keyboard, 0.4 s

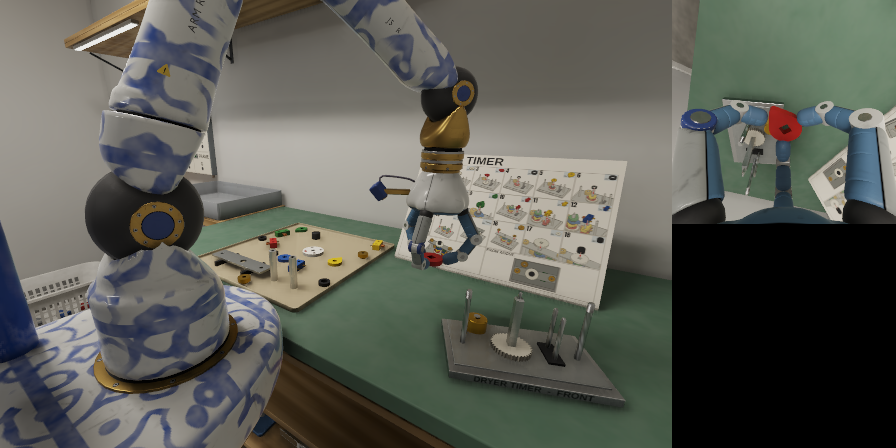R 154 203 461, -1 100 2, 61 -1 79, 36, tips 0 -28 132, 22 11 132, -23 12 132. Base. Camera 320, 0 29 96, 100 0 0

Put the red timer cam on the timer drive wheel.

> d64 r12 s56 e23 x3
